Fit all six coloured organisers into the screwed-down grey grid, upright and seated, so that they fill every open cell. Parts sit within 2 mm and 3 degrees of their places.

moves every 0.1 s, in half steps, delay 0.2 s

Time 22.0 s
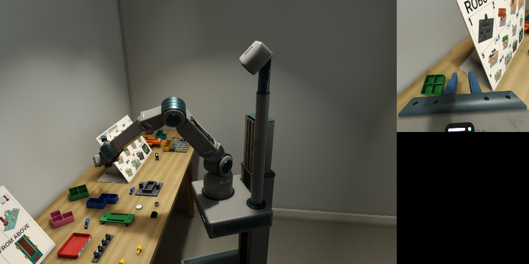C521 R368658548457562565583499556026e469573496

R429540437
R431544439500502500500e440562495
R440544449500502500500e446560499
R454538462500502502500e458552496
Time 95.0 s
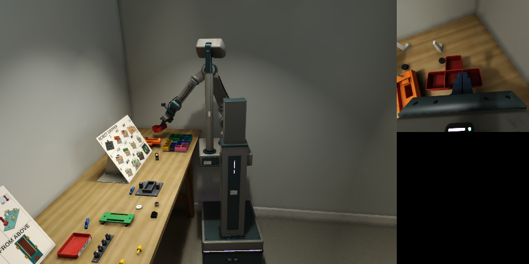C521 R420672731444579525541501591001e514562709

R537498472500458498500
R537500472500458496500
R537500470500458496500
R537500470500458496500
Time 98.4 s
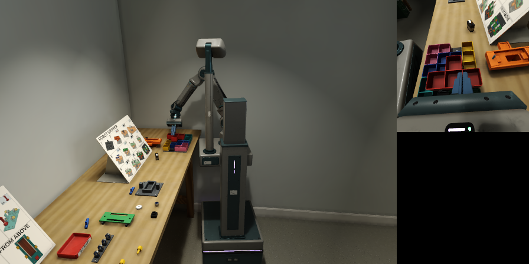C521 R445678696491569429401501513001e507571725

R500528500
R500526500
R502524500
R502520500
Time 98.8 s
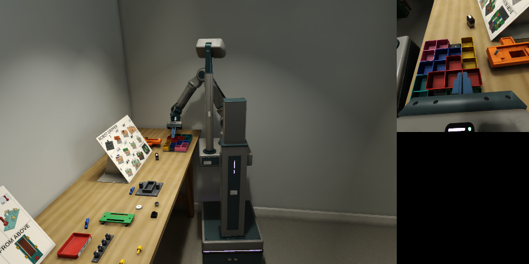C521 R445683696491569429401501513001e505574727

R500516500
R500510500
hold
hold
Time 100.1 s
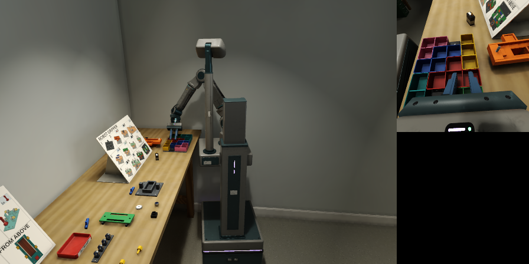C521 R445684696491569429401500513026e504574728

R509424560
R511438564500500500513
R509454556
R506468538500500500503
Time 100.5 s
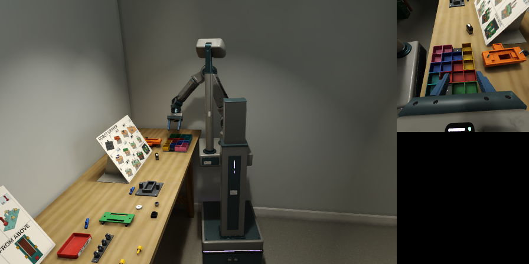C521 R446667704490570429401500514064e513568722

R503482520
R502492508
R500498502
hold
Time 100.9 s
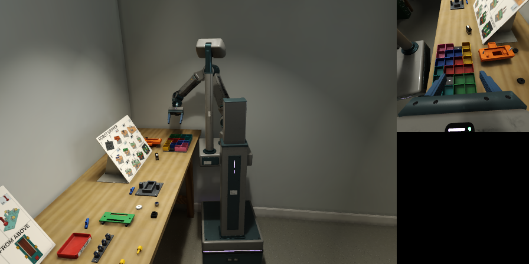C521 R447659713490570429401500514080e516566722

hold
hold
hold
hold
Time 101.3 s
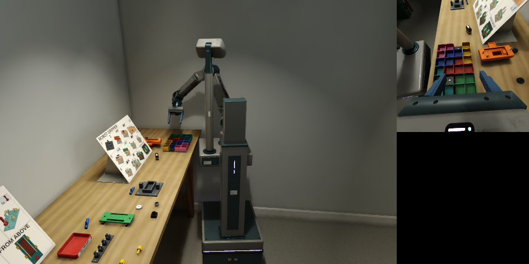C521 R447659713490570429401500514080e516566722

hold
hold
hold
hold
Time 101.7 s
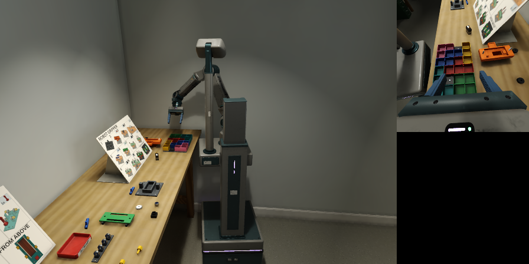C521 R447659713490570429401500514080e516566722

done
